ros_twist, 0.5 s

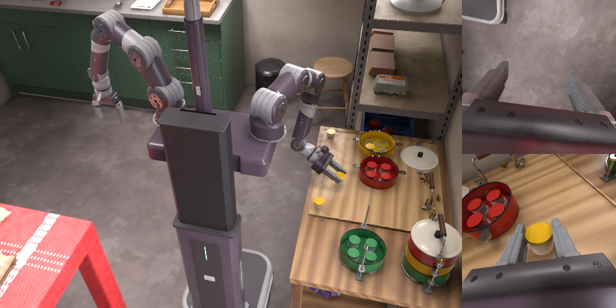R 224 -462 78, -20 -85 -49, -96 27 -6, 41. L 174 529 266, 0 0 -100, 0 100 0, 94. Base. Camera -1144 -443 1396, 71 24 -67, 27 -96 -5

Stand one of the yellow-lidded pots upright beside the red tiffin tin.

right_twist: {linear: {x: -0.002, y: -0.009, z: -0.044}, angular: {x: -0.10, y: 0.12, z: 0.15}}
right_gripper: {position: 0.037}
left_twist: {linear: {x: 0.000, y: 0.000, z: 0.000}, angular: {x: 0.00, y: 0.00, z: 0.00}}
left_gripper: {position: 0.094}
cmd_vel: {linear: {x: 0.000, y: 0.000}, angular: {z: 0.000}}
